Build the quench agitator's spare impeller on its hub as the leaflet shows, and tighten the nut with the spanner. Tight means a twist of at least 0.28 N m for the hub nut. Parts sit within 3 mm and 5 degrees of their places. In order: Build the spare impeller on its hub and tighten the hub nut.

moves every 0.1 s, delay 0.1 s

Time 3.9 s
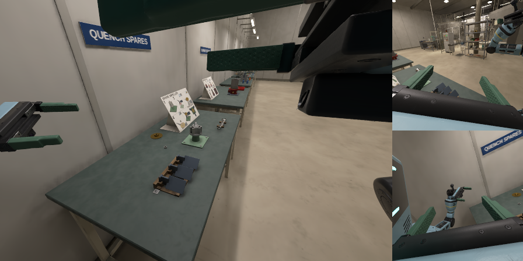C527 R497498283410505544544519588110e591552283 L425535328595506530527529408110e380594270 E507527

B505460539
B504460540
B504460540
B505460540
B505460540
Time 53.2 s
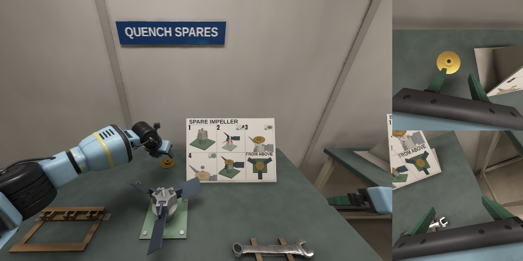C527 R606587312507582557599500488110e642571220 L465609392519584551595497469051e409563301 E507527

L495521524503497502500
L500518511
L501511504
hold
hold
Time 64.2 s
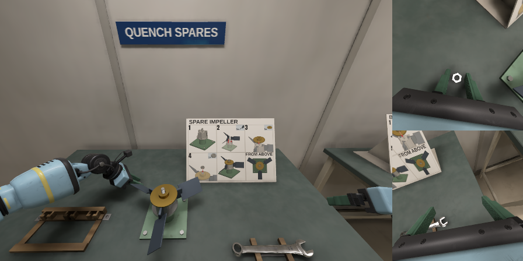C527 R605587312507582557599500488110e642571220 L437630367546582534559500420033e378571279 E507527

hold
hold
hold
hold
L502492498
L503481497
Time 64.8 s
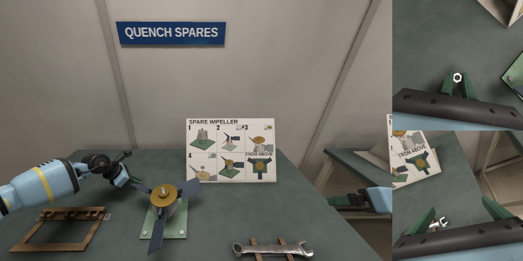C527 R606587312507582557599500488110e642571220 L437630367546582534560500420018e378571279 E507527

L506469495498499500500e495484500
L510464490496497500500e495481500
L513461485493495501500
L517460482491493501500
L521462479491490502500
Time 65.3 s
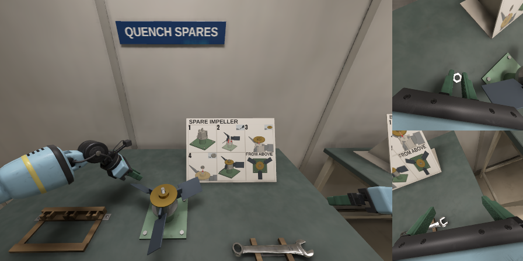C527 R606587312507582557599500488110e642571220 L441614362544584531563495422018e376563279 E507527

L522462478492488504500
L523465477494485505500
L525468476496483506500
L526473474500479506500
L528476473503475505500
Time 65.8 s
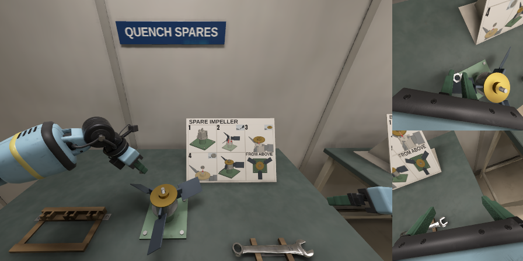C527 R606587312507582557599500488110e642571220 L453595350530591529580492441018e379554283 E507527

L530484473508472503500e516486514
L530492474512472501500
L528500476512478498500
L525506479510484497500
L519508483505491498500
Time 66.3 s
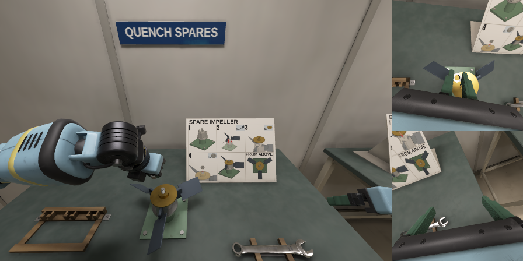C527 R605587312507582557599500488110e641571220 L468587336508585552599501483018e388549291 E507527

L513506487
L507504493
hold
L500500500500500500500
hold
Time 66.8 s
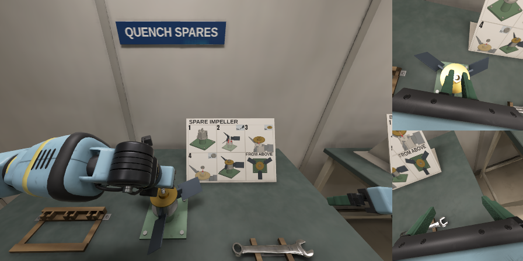C527 R606587312507582557599500488110e642571220 L475590330505583556600500491018e394551295 E507527

L500500500
L500501501
L500502502501500500500
L500504501
L500505500
L500506500
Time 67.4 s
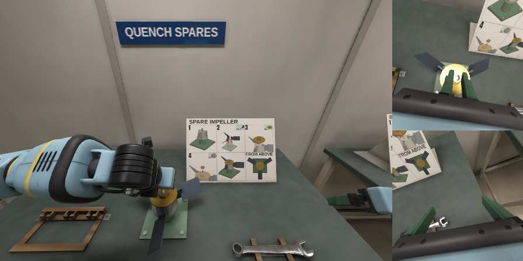C527 R606587312507582557599500488110e642571220 L475591330505582557600500491018e394551295 E507527

L500506500
L500506500
L500505500
L500505500
L500506500
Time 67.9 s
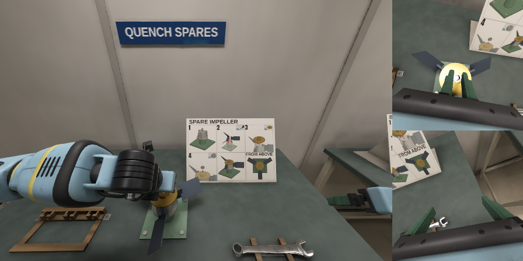C527 R606587312507582557599500488110e642571220 L475594330505582557600500491018e394553295 E507527

L499506500
L500505500
Le500498500
L500500500e500500500
hold
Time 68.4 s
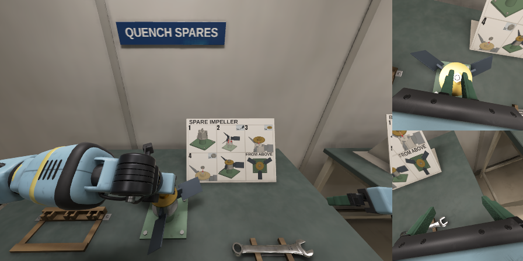C527 R606587312507582557599500488110e642571221 L475596330505582557600500491018e394554295 E507527

hold
hold
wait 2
L500500500500500500519
hold
hold
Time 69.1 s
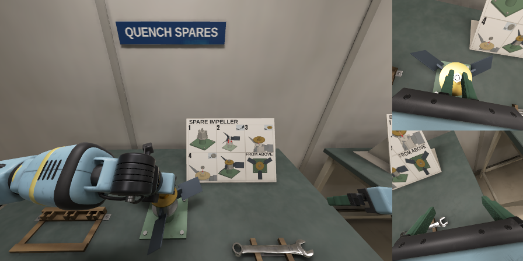C527 R606587312507582557599500488110e642571220 L475596330505582557600500491020e394554294 E507527

hold
L500500500499500500500
L500500500496494500500
L500500501492486500500
L500501500487478499500
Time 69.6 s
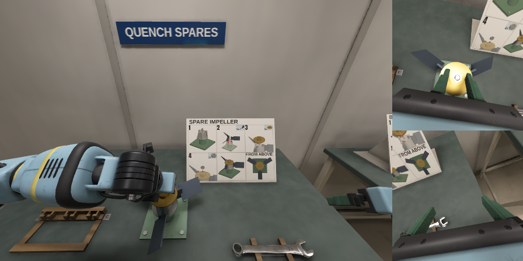C527 R606587312507582557599500488110e642571220 L474596330503583555600500495037e395554295 E507527

L499502498483470497500e523495511
L499501497480465494500e520489509
L499501497480463492500e514490506
L500501497482465490500e505491502
L501501497484467488500
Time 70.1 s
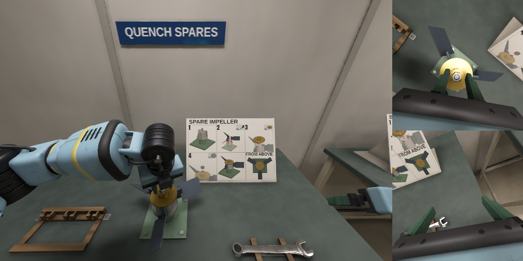C527 R605587312507582557599500488110e641571220 L474596329488597522587500549037e405551300 E507527

L501501498488473489500
L501501499492481492500
L501500500496490495500
L500500500499496498500
hold
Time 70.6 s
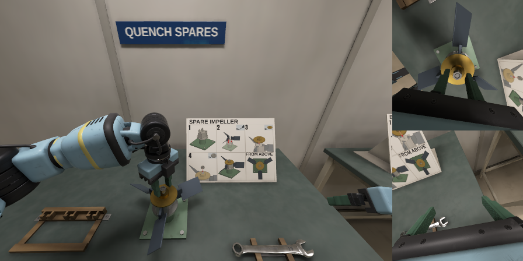C527 R606587312507582557599500488110e642571220 L475596329500600499558501581037e404552299 E507527

hold
L500501500500501500500
L500501500501502500463
L500500500501501500500
hold
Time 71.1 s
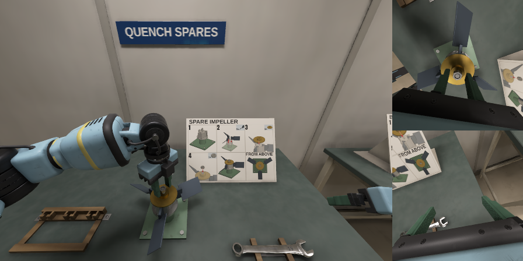C527 R606587312507582557599500488110e642571220 L474597329500600500558500581030e403552299 E507527

L500500500
L500500500500504500500
L500500500500522500500
L500500500500542500500
L500500500500552500500e500497500
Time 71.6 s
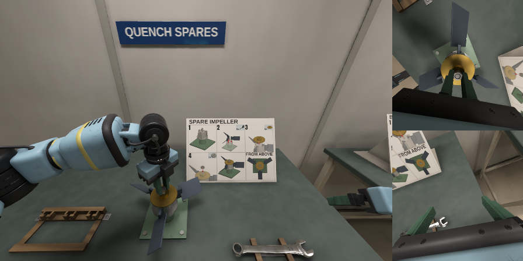C527 R606587312507582557599500488110e642571220 L474597328500600500569500573018e403552299 E507527

L500500500500553500500
L500500500500553500500
L500500500500553500500
L500500500500553500500
L501500500500554501500
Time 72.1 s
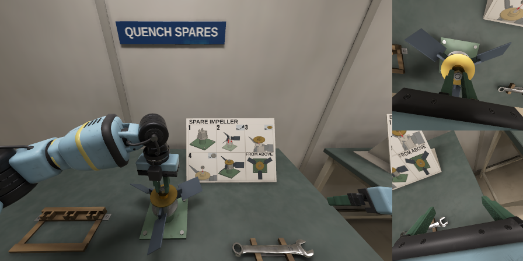C527 R606587312507582557599500488110e642571220 L474597328500600500598500483018e403552299 E507527

L501500500500554501500
L501500500500554500500e500497500
L501500500500553500500
L501500500500553500500
L501500500500554500500
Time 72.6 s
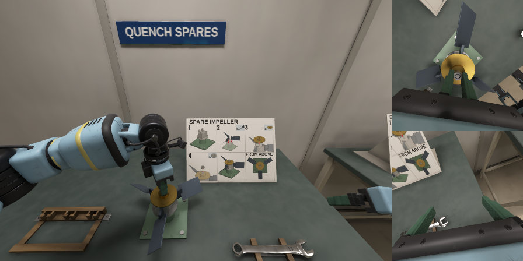C527 R606587312507582557599500488110e642571220 L474597329500600500538500408018e403552299 E507527

L501500500500553501500
L501500500500553501500
L501500500500554500500
L501500500500554500500e500498500
L501500499500553501500
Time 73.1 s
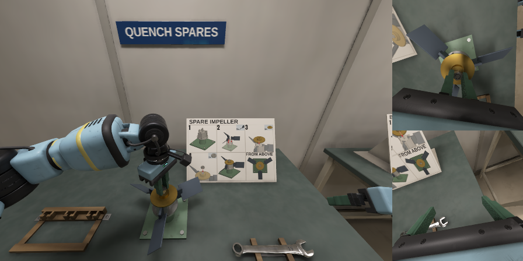C527 R606587312507582557599500488110e642571220 L474597329500600500442500418018e403553299 E507527

L501500499499553501500
L501500499499553501500
L501500499500553500500
L501500499500550500500
L500500499499531501500
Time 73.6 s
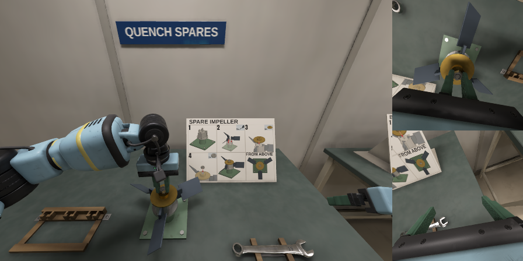C527 R606587312507582557599500488110e642571220 L474597329500600501400500505018e403553299 E507527

hold
L500500499500502500500
hold
hold
L500500499500499500511
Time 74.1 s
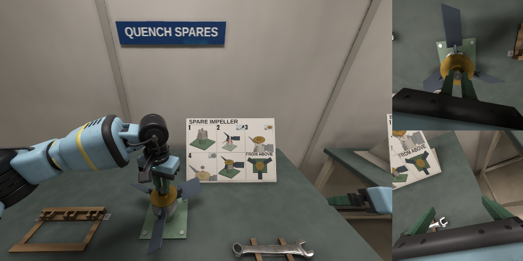C527 R606587312507582557599500488110e642571220 L474597329500600500405500532018e403553299 E507527

hold
L500500500
hold
L500500501500496500500
L500500500500477500500e500496500
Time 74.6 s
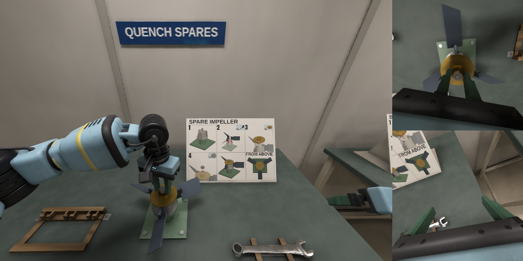C527 R606587312507582557599500488110e642571220 L474597328500600500405500532029e403553299 E507527

L500500500500456500500
L500499500500447500500
L500500500500445500500
L500500500500444500500
L500501500500444500500
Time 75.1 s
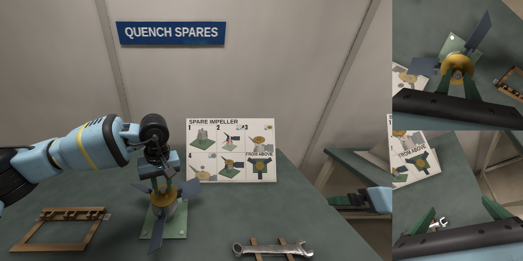C527 R606587312507582557599500488110e642571220 L474597329500600500409500459029e403552299 E507527

L500500500500444499500
L500500500500444499500e498497499
L500500500500445500500
L500500500501445500500
L500500500500445500500
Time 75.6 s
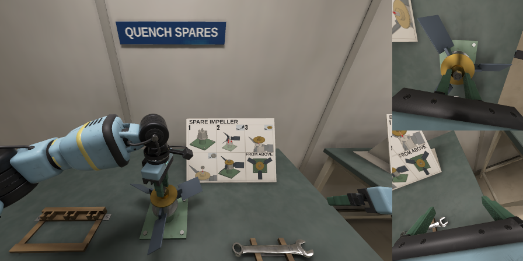C527 R606587312507582557599500488110e642571220 L474597329500600500490500400029e403552299 E507527

L500500500500444500500
L500500500500445500500
L500500500500445500500
L500500500500444500500e500497500
L500500500500444500500
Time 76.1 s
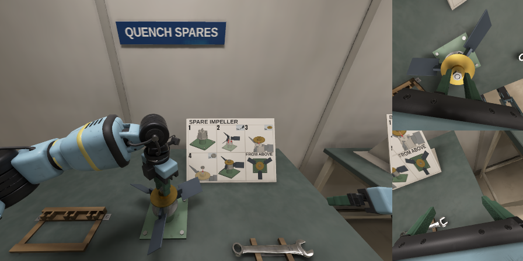C527 R606587312507582557599500488110e642571220 L474597329500600500581500441029e403553299 E507527

L500499500501445500500
L500500500501445500500
L500500500500445500500
L500500500500448500500
L500500500500467500500
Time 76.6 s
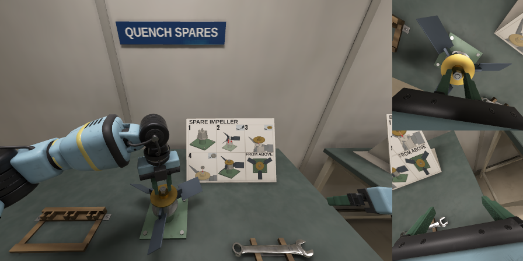C527 R606587312507582557599500488110e642571220 L474597329500600500591500540029e403552299 E507527

L500500500500487500500
hold
hold
L500500500500500500471
hold
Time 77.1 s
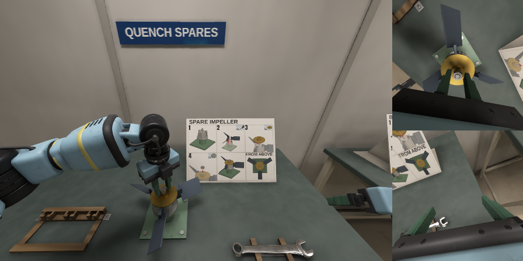C527 R606587312507582557599500488110e642571220 L474597329500600500575500566029e403553299 E507527

hold
hold
L500500500500504500500
L500500500500523500500
L500500500500544500500e500497500
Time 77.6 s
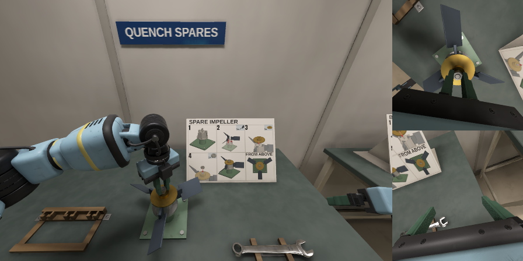C527 R606587312507582557599500488110e642571220 L474597329500600500576500565018e403553299 E507527

L500500500500554500500
L500500500500555500500
L501500500500555500500
L501500500500556500500
L501500500500556500500
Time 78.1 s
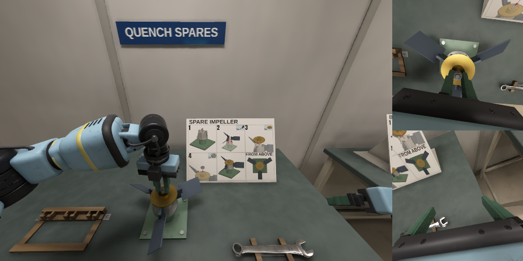C527 R606587312507582557599500488110e642571220 L474597329500600500597500477018e403552299 E507527

L501500500500556501500e502498501
L501500500500555501500
L501500500500555500500
L501500500500555500500
L501500500500556501500
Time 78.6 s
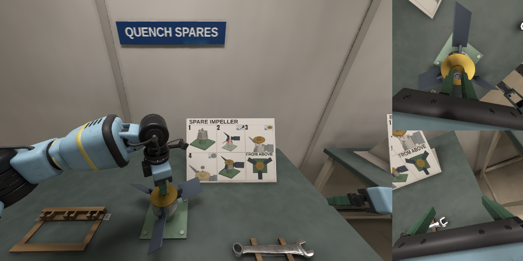C527 R606587312507582557599500488110e642571220 L474597329500600500529500404018e403552299 E507527

L501500500500556501500e500498500
L501500500500556500500
L501500500499555500500
L501500500499556501500
L501500500500555500500
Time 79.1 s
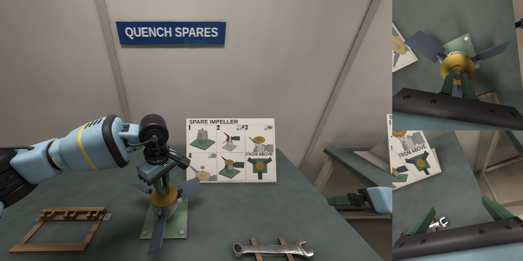C527 R606587312507582557599500488110e642571220 L474597329500600500432500427018e403552299 E507527

L501500500500555500500e500498500
L501500500500555500500
L501500500500552500500
L501500500500533500500
hold
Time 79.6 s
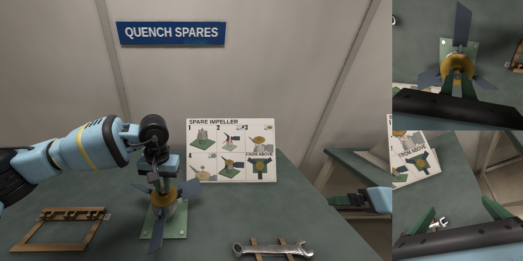C527 R606587312507582557599500488110e642571220 L474597329500600500402500520018e403552299 E507527

hold
L500500500500500500500
hold
L500500500500500500511
hold
hold
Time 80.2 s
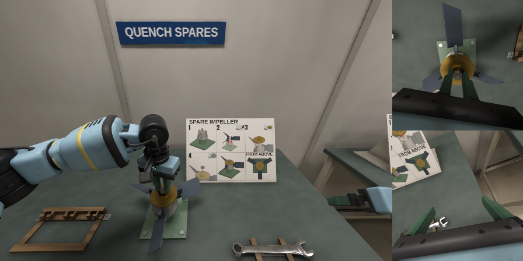C527 R606587312507582557599500488110e642571220 L474597329500600500405500531028e403553299 E507527

hold
L500500500500496500500
L500500500500477500500
L500500500500456500500
L500500500500446500500
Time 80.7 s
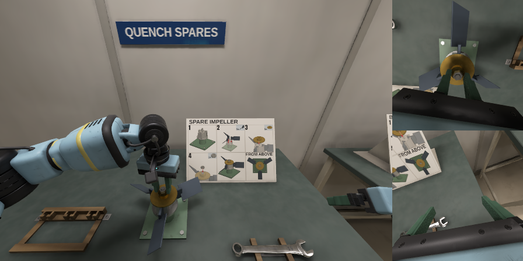C527 R606587312507582557599500488110e642571220 L474597329500600500400500507029e403553299 E507527

L500500500500445500500e500497500
L500500500500444500500
L500500500500444500500
L500501500500444500500
L500500500500444500500
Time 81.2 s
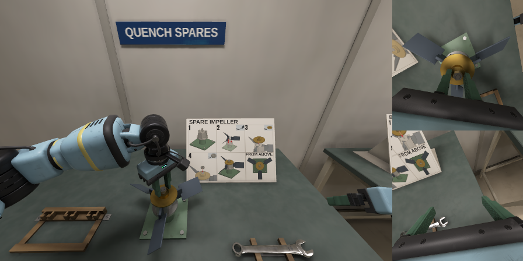C527 R606587312507582557599500488110e642571220 L474598329500600500443500418029e403552299 E507527

L500500500500445499500
L500500500501445500500e500497500
L500500500501445500500
L500499500500444500500
L500500500500444499500
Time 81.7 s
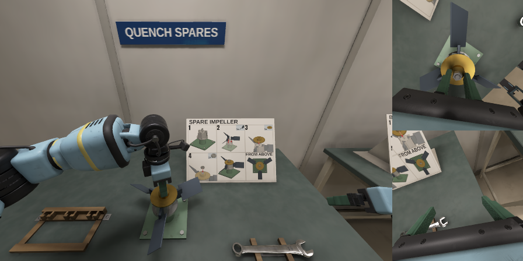C527 R606587312507582557599500488110e642571220 L474598329500600500542500409029e403552299 E507527

L500500500500445500500
L500501500500445500500
L500500500500445500500e500497500
L500500500500444500500
L500499500501444500500
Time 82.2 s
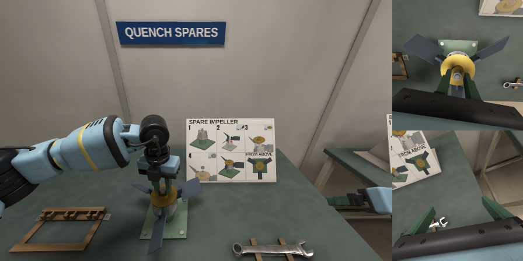C527 R606588312507582557599500488110e642571220 L474597329500600500600500491029e403552299 E507527

L500500500500445500500
L500500500500448500500
L500501500500466500500
L500500500500486500500
hold
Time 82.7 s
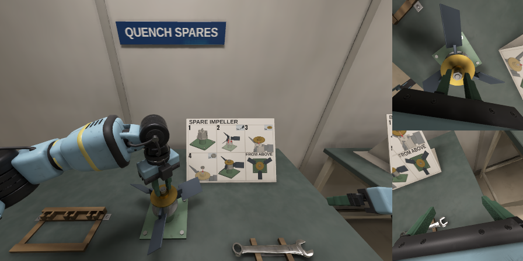C527 R606588312507582557599500488110e642571220 L474598329500600500574500567029e403553299 E507527

hold
L500500500500501500471
hold
hold
hold
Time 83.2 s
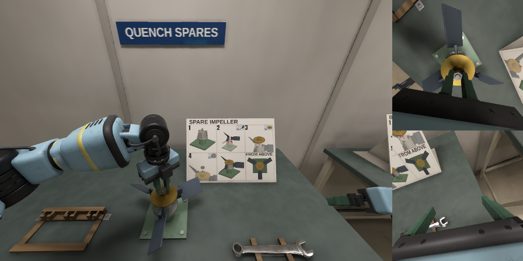C527 R606588312507582557599500488110e642571220 L474598329500600500574500567018e403553299 E507527

L500500500500504500500
L500500500500523500500
L500500500500543500500
L500500500500553500500e499497500
L500500500500555500500
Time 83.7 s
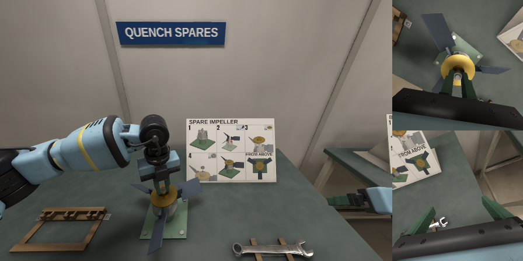C527 R606587312507582557599500488110e642571220 L474598329500600500595500530018e403553299 E507527

L500500500500556500500
L500500500500555500500
L500500500500556500500
L500500500500556500500
L500500500500555500500e500498500
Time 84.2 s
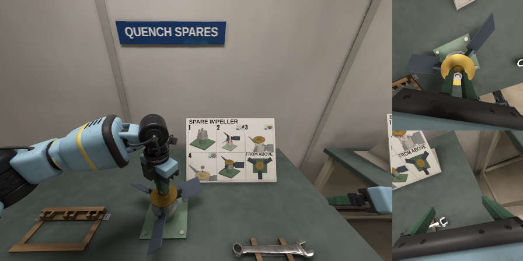C527 R605587312507582557599500488110e642571220 L474597328500600500574500432018e403552299 E507527

L500500500500555501500
L500500500500556501500
L500500500500555500500
L500500500500555500500
L500500500500556501500
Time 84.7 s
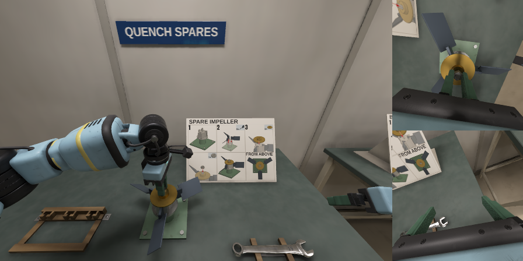C527 R605587312507582557599500488110e642571220 L474597328500600500479500402018e403552299 E507527

L500500500500556501500e501497500
L500500500500555500500
L500500500500555500500
L500500500500556501500
L500500500500556501500
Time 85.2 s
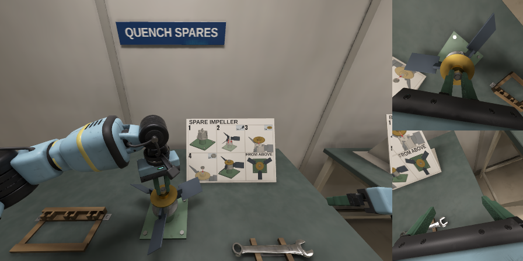C527 R606588312507582557599500488110e642571220 L474598329500600500405500469018e403553299 E507527

L500500500500552501500
L500500500500533501500
hold
L500500500500502501500
hold
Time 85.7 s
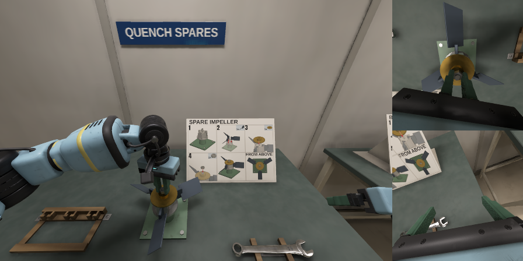C527 R606588312507582557599500488110e642571220 L474598329500600500404500528018e403553299 E507527

hold
L500500500500500500511
hold
hold
hold
L500500500500496500500
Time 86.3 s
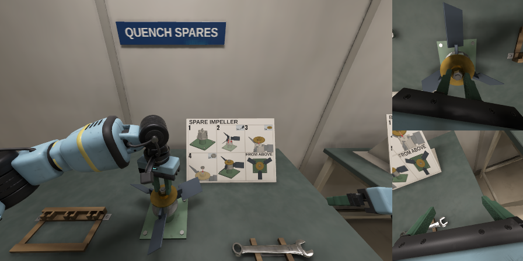C527 R606588312507582557599500488110e642571220 L474598329500600500404500529029e403553299 E507527

L500500500500477500500e500496500
L500500500500456500500
L500500500500446500500
L500501500500445500500
L500500500500445500500
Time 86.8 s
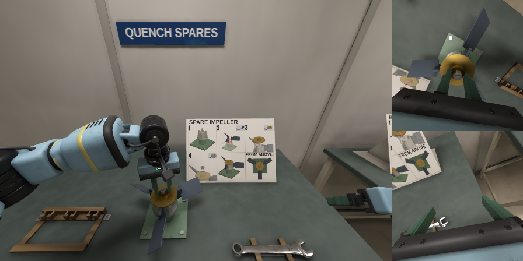C527 R606588312507582557599500488110e642571220 L474598329500600500407500464029e403553299 E507527

L500500500500445500500
L500500500500444500500
L500500500500444500500e499497500
L500500500501445500500
L500500500501444500500
